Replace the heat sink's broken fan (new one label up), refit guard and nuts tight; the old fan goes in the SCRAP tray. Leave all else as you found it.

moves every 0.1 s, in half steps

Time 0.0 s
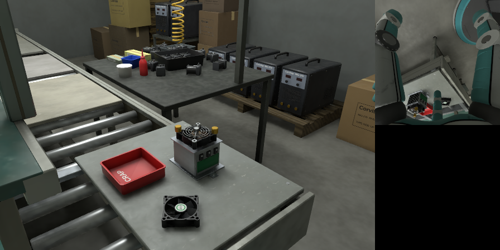C526 R651571439500600500428500431158t500410647i585472647m553573647r447573647l415472647e651420388

R501498497
B503502500
B509508500
B518517500
B528525499
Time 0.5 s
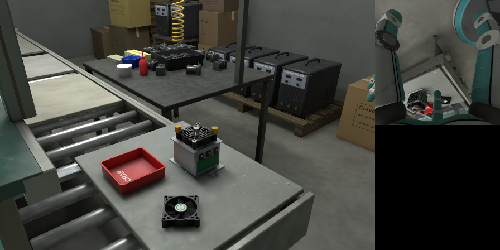C526 R647571439500600500428500431158t500410647i585472647m553573647r447573647l415472647e646420388

B536531499
B541536499
B545540500
B548542499
B548542499
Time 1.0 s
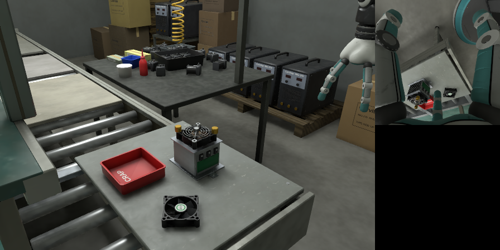C526 R612571443500600500427500431158t500410647i585472647m553573647r447573647l415472647e616420391

B546541499
B542538500
B537533499
B531527499
B523520500
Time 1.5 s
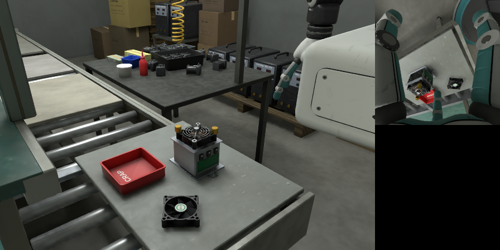C526 R584571445500600500427500431158t500410647i585472647m553573647r447573647l415472647e587420394

B514512500
hold
hold
hold
hold
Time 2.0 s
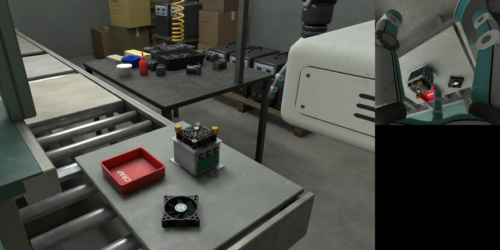C526 R583571445500600500427500432158t500410647i585472647m553573647r447573647l415472647e583420394

hold
hold
hold
hold
hold
R501504497
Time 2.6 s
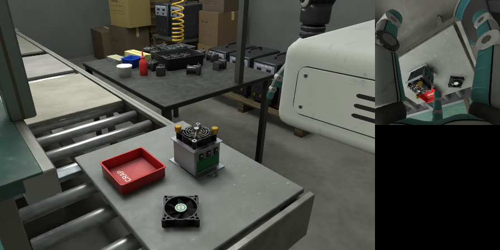C526 R582571445500600500427500431158t500410647i585472647m553573647r447573647l415472647e582420394

R501518497e500518500
R499534498e500536500
R501544497e501546502
R501548497e500546504
R501544497e499544503
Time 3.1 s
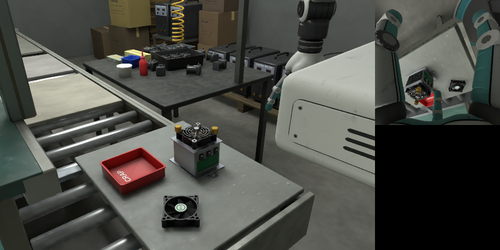C526 R582581445500600500427500431158t500410647i585472647m553573647r447573647l415472647e582430395

R499534498e500538496
R501518497e501526491
R501504497
hold
hold
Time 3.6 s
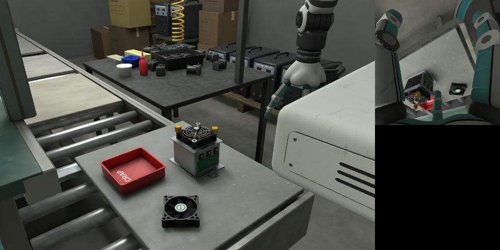C526 R582586445500600500427500431158t500410647i585472647m553573647r447573647l415472647e582435394

hold
hold
R489498500500516500500t500503500i497501500m498497500r502497500l503501500
R475500503500536500500t500507500i493502500m496494500r504494500l507502500
R464500506500560500500t500510500i491503500m494492500r506492500l509503500
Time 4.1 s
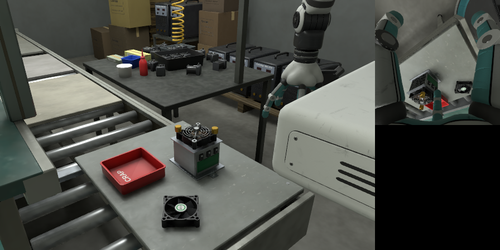C526 R580586446500600500422500438158t500412647i584473647m551571647r449571647l416473647e581435395

R455500507500580500500t500511500i490503500m494492500r506492500l510503500
R449498508500588500500t500509500i490503500m494492500r506492500l510503500
R445498509500590500500t500506500i490503500m494492500r506492500l510503500
R441500509500590500500t500505500i490504500m494491500r506491500l510504500
R439500509500590500500t500505500i490504500m494491500r506491500l510504500
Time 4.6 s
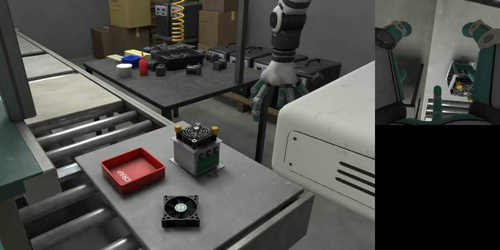C526 R565586449500600499402501518126t500427647i567478647m541557647r459557647l433478647e573437396

R439500509501590502500t500506500i490504500m494491500r506491500l510504500
R439500509501592502500t500507500i489503500m493491500r507491500l511503500
R438498512500592500500t500508500i489503500m493491500r507491500l511503500
R437498510500590500500t500509500i489503500m493491500r507491500l511503500
R437500510503590501500t500509500i490503500m494492500r506492500l510503500
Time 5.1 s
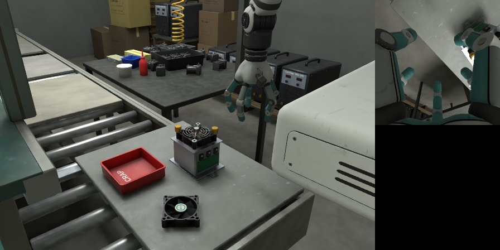C526 R549586452500600499443501582100t500437647i553483647m533545647r467545647l447483647e564440396

R438500512503590501500t500509500i495502500m497496500r503496500l505502500
R439500509500590500500t500509500i496501500m498497500r502497500l504501500
R440498511500592500500t500505500
R440498511501592502500t500505500
R439500509501592502500t500502499i497501499m498497499r502497499l503501499
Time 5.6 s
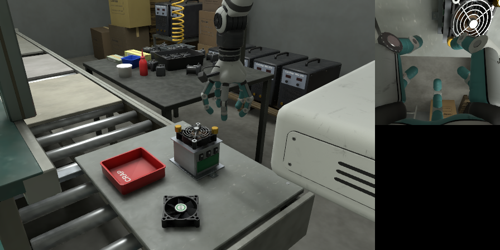C526 R530587455501600500533500594082t500449647i545485647m528539647r472539647l455485647e555444397

R442500510501594502500i500500499m499499500r501499500l500500499
R445500509501594502500t500502500i501500500m500500499l499500500
R452498509500594500500t500502500i501500500m501501500l499500500
R457498506500594500500
R460498507501590502500t500501500
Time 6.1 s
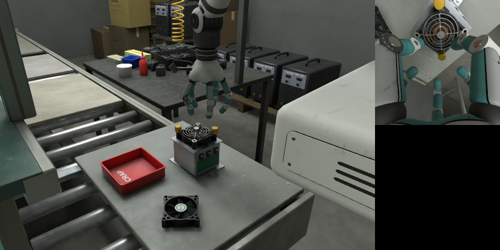C526 R517587458501600500591500542078t500452646i545485647m528538646r473538647l455485647e548449397

R465498505501576502500
R472500505500556500500
R482498503500532500500
R492498501
R499498498500502500500
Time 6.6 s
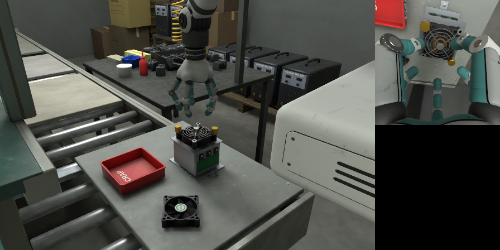C526 R509587459500600500600500491078t500453646i544485646m528538647r473538647l456485646e545451398

hold
Rr501499500
R508502499501504502500t500504500i497501500m498497500r503496500l503501500
R514504498501510502500t500507500i493502500m496494500r505493500l507502500
R519506499500518500500t500510500i490503500m494492500r506492500l510503500
R523510499500528500500t500511500i489504500m493491500r507491500l511504500
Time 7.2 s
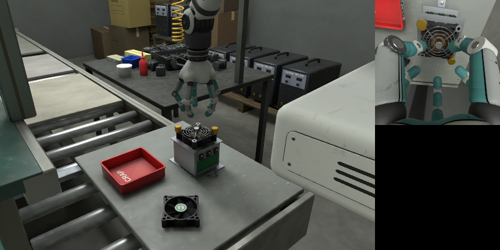C526 R511588459500600500598500483065t500459647i539487646m525533647r477532647l461487646e546451398

R528514500500536500500t500511500i489504500m493491500r507491499l511504500
R532514498500538500500t500511500i489504500m493490500r504495499l511504500
R532516498500538500500t500505500i495501500m497496500r503495500l505502500
R532516498500538500500t500504500i495501500m497496500r502496500l505501500
R530516499500540500500t500503499i496501499m498497499r502496499l504501499
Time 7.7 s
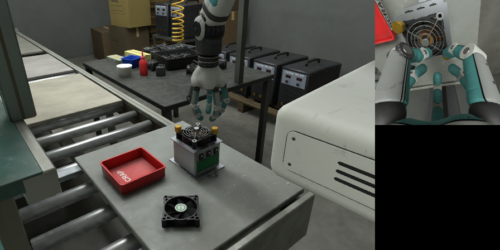C526 R519593459500600500586500449041t500472647i527491647m517523647r483523647l473491647e549452400

R525516498502540499500t500505498i494502497m496494497r504495497l506502497
R521516498502536499500t500501500i499501500m499499500r501499500l501500500
R517516500500534500500t500502500i496501499m498497499r503497499l504501499
R513518499500526500500t500498502i502500502m501502502r499502502l498499502
R508520499500516500500t500499501m501501501
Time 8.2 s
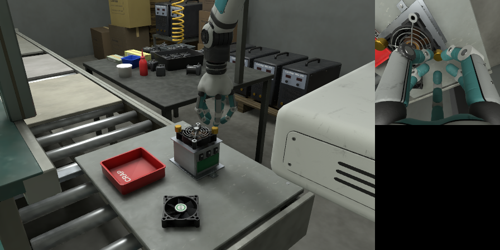C526 R523597459500600500567500425032t500476646i522493645m514520646r486519645l478492645e550454402

R506524498
R504528499500502500500r499501500
R501522497l499500500
R499510498
hold
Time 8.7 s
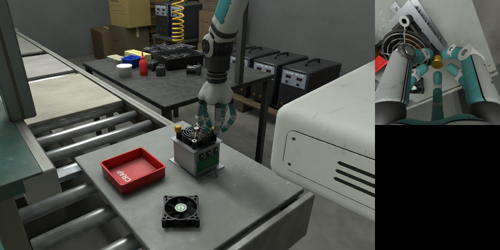C526 R524604459500600500563500422036t500474647i524492647m515521647r485521646l475492647e549459405

R502498499
hold
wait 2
R503496497
hold
hold
